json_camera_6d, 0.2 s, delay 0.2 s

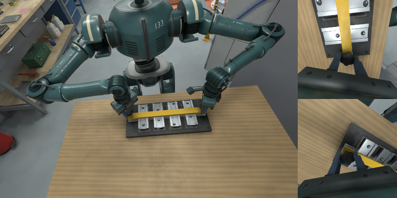R -97 66 695, 9 56 82, 73 -60 33, 38. L 266 39 684, 9 56 82, 27 -81 52, 38. Base. Camera 1601, -9 -56 -82
{"right": {"position": [-0.097, 0.066, 0.695], "rotation": [-0.680, -0.567, 0.465, 0.727, -0.602, 0.330], "gripper": 0.038}, "left": {"position": [0.266, 0.039, 0.684], "rotation": [-0.960, -0.176, 0.219, 0.268, -0.809, 0.523], "gripper": 0.038}, "base": [0.000, 0.000, 0.000]}

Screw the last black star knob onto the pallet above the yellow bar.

{"right": {"position": [-0.096, 0.068, 0.699], "rotation": [-0.681, -0.570, 0.459, 0.727, -0.605, 0.326], "gripper": 0.026}, "left": {"position": [0.267, 0.040, 0.686], "rotation": [-0.959, -0.177, 0.219, 0.269, -0.809, 0.522], "gripper": 0.027}, "base": [0.000, 0.000, 0.000]}
